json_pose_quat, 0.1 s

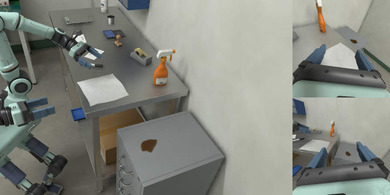R 286 -34 1063, 58 81 -7, 78 -53 32, 94. L 240 389 1007, 91 1 -40, 0 -100 -3, 94. Camera 818 -549 1714, -21 73 -65, 93 35 9
{"right": {"position": [0.286, -0.034, 1.063], "rotation": [0.208, -0.588, -0.435, -0.649], "gripper": 0.094}, "left": {"position": [0.240, 0.389, 1.007], "rotation": [0.012, -0.838, 0.006, -0.546], "gripper": 0.094}}

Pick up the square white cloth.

{"left": {"position": [0.252, 0.386, 0.979], "rotation": [0.043, -0.870, -0.069, -0.486]}}
